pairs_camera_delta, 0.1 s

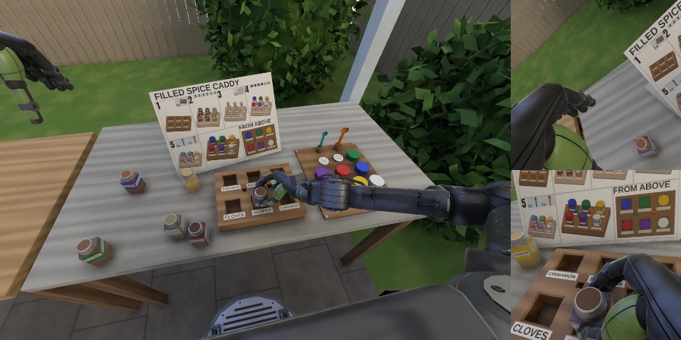R 17 78 591, -69 54 47, -16 -75 64, 38, tips 15 20 124, 24 73 125, 7 73 125, -10 43 56, -22 42 51. L -388 -135 370, 0 64 77, 19 75 -63, 96, tips 15 12 123, 21 -106 124, 4 -106 125, -13 -107 122, -28 -104 102. Base. Head -11 50. Camera 571, 0 -64 -77

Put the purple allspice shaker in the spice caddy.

R: position x=+0 y=+0 z=+0 rotation rx=+0.1 ry=+0.1 rz=+0.0 grip=-14 thumb thumb_x=+1 thumb_y=+3 thumb_z=+0 index index_x=+0 index_y=-1 index_z=-1 middle middle_x=+0 middle_y=-1 middle_z=-1 ring ring_x=+0 ring_y=-1 ring_z=+0 little little_x=+0 little_y=+0 little_z=+0 | L: position x=+0 y=+0 z=+0 | base forward=+0 left=+0 turn_left=+0.0 | head pan=+0.2 tilt=+0.0
